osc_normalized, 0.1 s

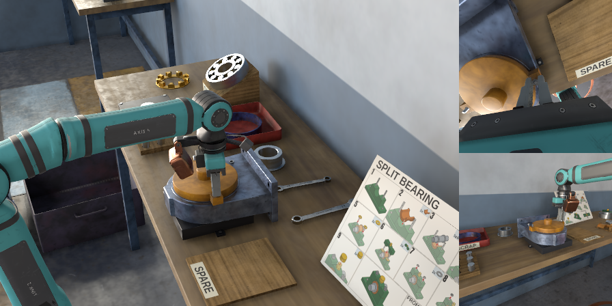R 495 -17 134, 0 0 -100, -46 -89 0, 12. Camera -222 -1222 1054, 46 73 -50, 83 -56 -5

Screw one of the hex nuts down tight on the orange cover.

[0.001, 0.007, 0.000, -0.001, 0.001, -0.332, 1.00]
